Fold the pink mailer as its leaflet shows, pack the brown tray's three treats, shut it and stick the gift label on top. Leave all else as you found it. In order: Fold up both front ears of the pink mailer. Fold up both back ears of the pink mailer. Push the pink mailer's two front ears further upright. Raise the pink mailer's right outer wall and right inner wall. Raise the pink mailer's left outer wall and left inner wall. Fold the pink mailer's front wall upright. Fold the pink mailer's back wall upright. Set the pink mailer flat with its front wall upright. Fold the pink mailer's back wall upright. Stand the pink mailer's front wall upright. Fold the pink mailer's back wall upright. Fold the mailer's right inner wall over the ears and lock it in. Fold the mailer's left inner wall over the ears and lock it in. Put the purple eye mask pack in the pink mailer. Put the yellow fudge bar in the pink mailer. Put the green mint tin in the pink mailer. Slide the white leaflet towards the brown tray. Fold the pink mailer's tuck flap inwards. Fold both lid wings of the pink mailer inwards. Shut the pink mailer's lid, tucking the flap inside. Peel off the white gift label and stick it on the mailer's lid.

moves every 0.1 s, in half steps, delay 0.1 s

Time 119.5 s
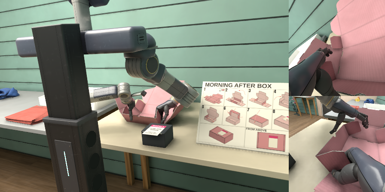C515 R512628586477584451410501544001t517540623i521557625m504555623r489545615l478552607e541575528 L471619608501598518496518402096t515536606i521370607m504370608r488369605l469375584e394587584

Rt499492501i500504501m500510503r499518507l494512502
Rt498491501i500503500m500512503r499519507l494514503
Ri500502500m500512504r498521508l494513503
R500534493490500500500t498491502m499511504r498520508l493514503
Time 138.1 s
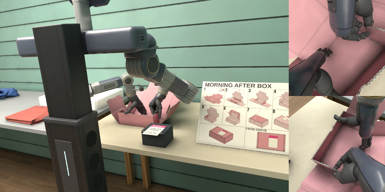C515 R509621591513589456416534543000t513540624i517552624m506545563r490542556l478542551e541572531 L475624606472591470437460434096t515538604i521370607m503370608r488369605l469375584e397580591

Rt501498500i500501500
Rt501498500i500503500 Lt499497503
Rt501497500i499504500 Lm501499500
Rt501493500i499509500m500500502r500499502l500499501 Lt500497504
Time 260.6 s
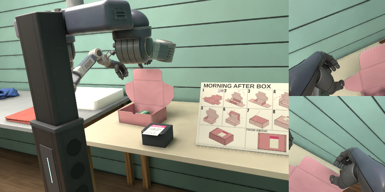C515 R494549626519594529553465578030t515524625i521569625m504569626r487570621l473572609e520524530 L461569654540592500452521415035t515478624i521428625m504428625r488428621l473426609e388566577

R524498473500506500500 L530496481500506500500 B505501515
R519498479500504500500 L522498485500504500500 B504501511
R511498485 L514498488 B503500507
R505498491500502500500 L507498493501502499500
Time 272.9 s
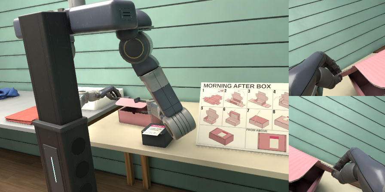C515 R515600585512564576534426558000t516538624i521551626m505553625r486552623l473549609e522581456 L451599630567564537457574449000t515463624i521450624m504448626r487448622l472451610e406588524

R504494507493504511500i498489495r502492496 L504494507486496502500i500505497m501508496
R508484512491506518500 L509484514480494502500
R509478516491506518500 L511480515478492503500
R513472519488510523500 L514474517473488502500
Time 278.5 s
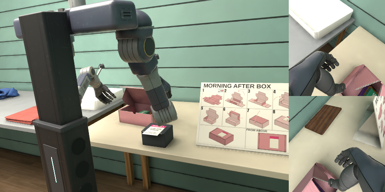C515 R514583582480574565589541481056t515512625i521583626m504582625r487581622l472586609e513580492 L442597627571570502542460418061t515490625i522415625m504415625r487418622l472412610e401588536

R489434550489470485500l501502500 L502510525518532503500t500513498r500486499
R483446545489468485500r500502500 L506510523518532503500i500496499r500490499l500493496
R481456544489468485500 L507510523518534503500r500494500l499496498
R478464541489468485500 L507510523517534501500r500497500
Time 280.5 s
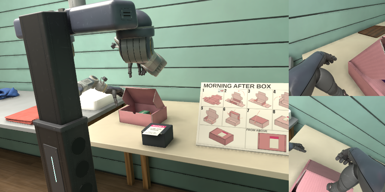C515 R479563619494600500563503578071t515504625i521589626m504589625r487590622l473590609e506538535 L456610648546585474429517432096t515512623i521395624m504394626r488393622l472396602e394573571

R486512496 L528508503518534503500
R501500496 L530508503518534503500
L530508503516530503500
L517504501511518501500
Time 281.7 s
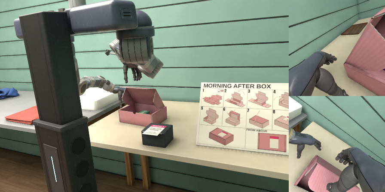C515 R474569618498600497558504582071t515504625i521589626m504589625r487590622l473590609e503540535 L464614651535590476411525463096t515512623i521395624m504394625r488393622l472396602e401564583

hold
hold
hold
R500526494506500498500 L511514482
R497552490509498495500e510530486 L519528467
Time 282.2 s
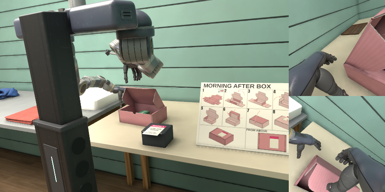C515 R474569618498600497558504582071t515504625i521589626m504589625r487590622l473590609e503540535 L464613650535590476411525463096t515512623i521395624m504394625r488393622l472396602e401564583

R492554482508498493500 L522534459
R488542477509500495500t500501500 L519530462
R486544477509500495500 L506522467
R489546480508500493500t500503500i500498500m500498500r500498500l499500500 L495512472e486516482
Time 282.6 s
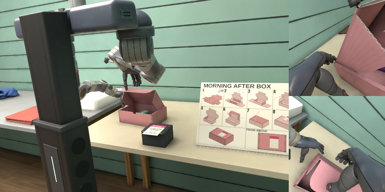C515 R472580615502600503557496582071t515504625i521589626m504589625r487590622l473590609e505547531 L469620643535590476411525463096t515512623i521395624m504394625r488393622l472396602e402570577

R493548485510500492500i500499500m500499500 L494504483
R496548493512500492500t500511500i500496500m500497500r500495500l499497500 L497502490
R500544500514500491500t501521499i500491500m500494499l500498500
R504542507516500491500t502528497i500487499m501492499r500496500l500498499
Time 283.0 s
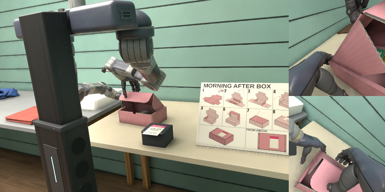C515 R470590613507599510557487581068t514505624i521587626m504588625r487587622l473587610e505554528 L468622640536590476411525462096t515512623i521393624m504394625r488393622l472396602e400572574

R504534513514500491500t502517499i500494500m500496500l499501499 Li500503501
R503530516510500492500t502496500i500502500m500498501r500497500l499504498
R500530513512500492500t502498500i500499500m500500501r500493500l499497498 Li501503501
R497530503515500489500t502501500i500497500r500495500l499498500
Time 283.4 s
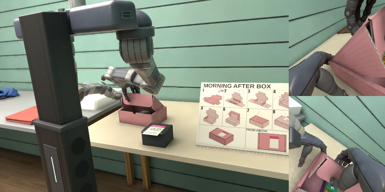C515 R471597616514597520555476580048t513519624i521581626m504582625r487583622l474582611e503557526 L468622640536590476411525462096t515512623i520394624m504394625r488393622l472396602e400572574

R494528494512502492500t500506500i500498500r500501500l500499500 L501500496501500502500
R494526487507502496500t499506500i500501500m500501499r500506500l500503500e494506496 Li501502501
R493528485t500504500i500502500m500502499r500507500l501501500
R493528485500500500500t500503500i500501500m500502500
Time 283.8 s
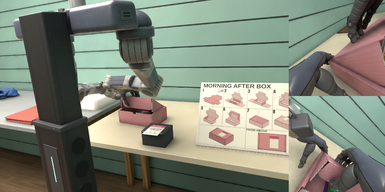C515 R470602616520594529554465577054t513514624i521582625m504583625r487582622l473582611e502559524 L468622640535591476411525462096t515512623i521394624m504394625r488393622l472396602e400572574

R497520490r500500499l501498501
Rr500497500l500498501 Li501503501
Rt503502499i500499500m500499500l499503498
Rt503507499i500496500m500498500r500496500l499501498 Li501503501
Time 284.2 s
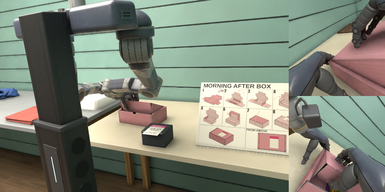C515 R469605614520593530553464577059t513512625i520585625m504587625r487584621l474581611e501560523 L468622640535591476411525462096t515512623i521394624m504394625r488393622l472396602e400572574

Rt502509499l499501498
Rt501508500i500497500r501500500l499500499
R500504494488500508500t500502500i500499500m500499500r500501500l501498501
R496502489476500516500t500499500i500501500m500500501l500501501
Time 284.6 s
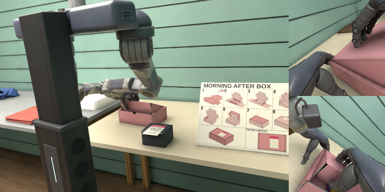C515 R469606614521593530553464577058t513513624i520585625m504586625r487583621l473582610e501560523 L468622640535591476411524462096t515512623i521395624m504394625r488393622l472396602e400572574

R493500485471500520500t500497500i500501500m500501500r500501500l500502500
R493500485469500523500t500498500i500502500m500501500r500503500l500503500 Li500502500
R494500487468500523500t500498500i500502500m500500499r500504500l500503500
R494502489468500523500t500496500i500503500m500501500r500506500l500504499 L499496498
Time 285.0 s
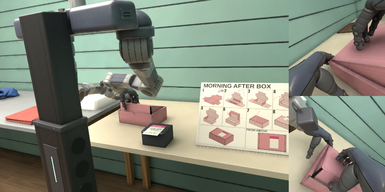C515 R467606612508599512556485581069t513507624i520589625m504593625r488585622l473584610e501559525 L468622640535591476411524462096t515512623i522396625m504394625r488393622l472396602e400572574

R497504490467500521500t501486500i500512500m500510500r500513500l500510497 L500492513i500498500
R498504494467500521500t501488500i500512500m500510501r500511500 L499486528
R501506497469500523500i500506500m500508501 L490470533i499498500
R502510499473500519500t501498500i500499500m500507500l499507497 L479452532
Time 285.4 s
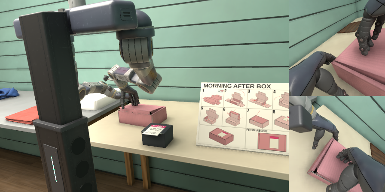C515 R466606610491599486556516581091t514495624i521602625m504601625r487598622l474592608e499554529 L467621644535591476411524462096t515512623i522395624m504394625r488393622l472396602e401569578

R502508499483500512500m500505500r500501500l499507497 L468438531
L465432528
R500508494497500503500 L475454519
L491482505
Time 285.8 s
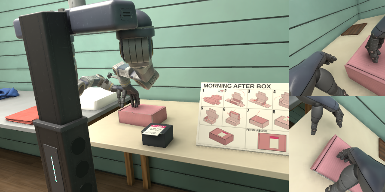C515 R466606610485596477555527579092t515494624i520600625m503603625r487600622l473599605e497551530 L461608651535591476411524462096t515512623i521395625m504394625r488393622l472396602e398564583

Rm501504501
hold
R500504494
R498470494499496503500
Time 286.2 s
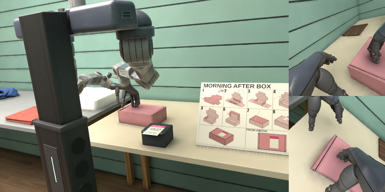C515 R466606610485596477555527579092t515494624i520600625m504602625r487600622l473600605e497551530 L460607651535591476411524462096t515512623i521395625m504394625r488393622l472396602e398564583

R499428496503490503500e523482507
R501410496509482501500m500497500e535482505
R502422493513472500500m500493499
R499440492515468501500
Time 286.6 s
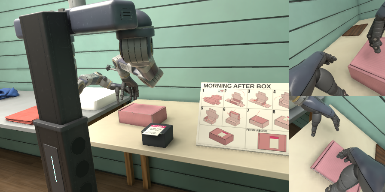C515 R466593609486597480546524585093t515494624i520600625m504604626r487600622l473600605e502549531 L460607651535591476411524462096t515512623i521395625m504394625r488393622l472396602e398564583

R498450494517468501500
R499456496516468499500
R501458496516466499500
R501458496517466501500
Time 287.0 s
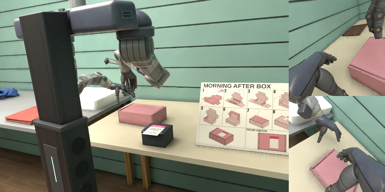C515 R466581609491599491520511597090t515494624i520600625m504600625r487600622l473600605e511551528 L460607651535591476411524462096t515512623i521395625m504394625r488393622l472396602e398564582

R500458494517468501500
R500456494517468501500
R501456496515468501500
R501458496515468499500
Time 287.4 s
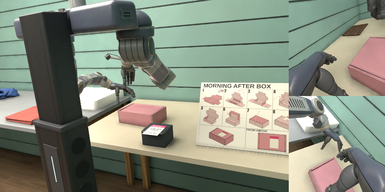C515 R466572609491600501495499600090t515494624i520600625m504600625r487600622l473600605e516552525 L460607651535591476411524462096t515512623i521395625m504394625r488393622l472396602e398564582

R501458496516468499500
R501458496517468501500
R501458496517468501500e525492492
R500456494517468501500
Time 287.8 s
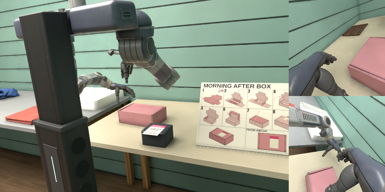C515 R466563609490599511471487595090t515495624i520600625m504600625r487600622l473600605e521551523 L460607651535591476411524462096t515512623i521395625m504394625r488393622l472396602e398564582

R503456495517468501500
R503458495517468501500
R501460496515468499500
R501474496510480499500
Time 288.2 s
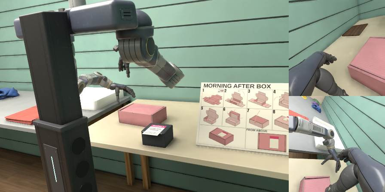C515 R466554609487597520449476583090t515495624i520600625m504600625r487600622l473600605e525549522 L460607651535591476411524462096t515512623i521395625m504394625r488393622l472396602e398564582

R501490496504492501500
hold
hold
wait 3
R499500496
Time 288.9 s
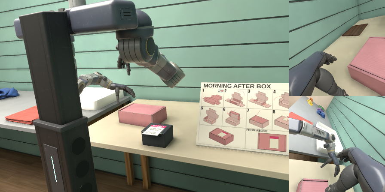C515 R466553609486597522447474580090t515495624i520600625m504600625r487600622l473600605e525550522 L460607651535591476411524462096t515512623i521395625m504394625r488393622l472396602e398564582

hold
R499500496
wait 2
B499501503
B493503514
B485505530
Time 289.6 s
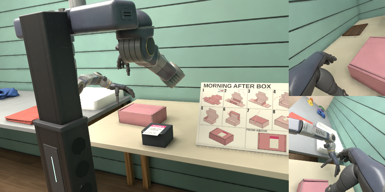C515 R463553609485597521445474580090t515494624i520600625m504600625r487600622l473600605e523550523 L457608651535591476411524461096t515512623i521395625m504394625r488393622l472396602e395564581

B478508546
B473510558
B469511565
B467511567
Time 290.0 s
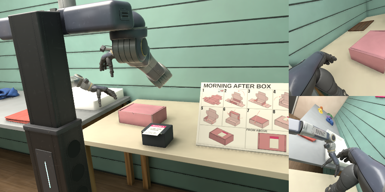C515 R431553604482597519433474569090t515495624i520600625m504600625r487600622l473600605e505550530 L418607645539591483419524447096t515512623i521395625m504394625r488393622l472396602e369564566

B468511565
B472510559
B477508549
B484506535
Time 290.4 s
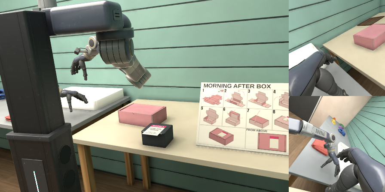C515 R401553594479597516422474557090t515495624i520600625m504600625r487600622l473600605e489550533 L382607632541591489429525434096t515512623i521395625m504394625r488393622l472396602e349564549

B492503518
hold
hold
hold
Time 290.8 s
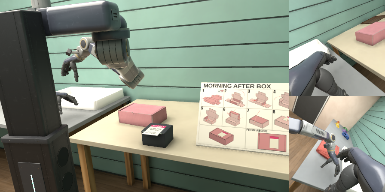C515 R394553591478597514420474554090t515495624i520600625m504600625r487600622l473600605e481550533 L373607628541591491432524431096t515512623i521395625m504394625r488393622l472396602e341564541

hold
hold
hold
hold
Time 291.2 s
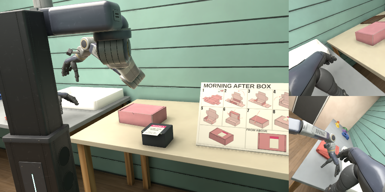C515 R393553591479597515420474554090t515495624i520600625m504600625r487600622l473600605e481550534 L372607628541591491432524431096t515512623i521395625m504394625r488393622l472396602e341564541

hold
hold
hold
E490501
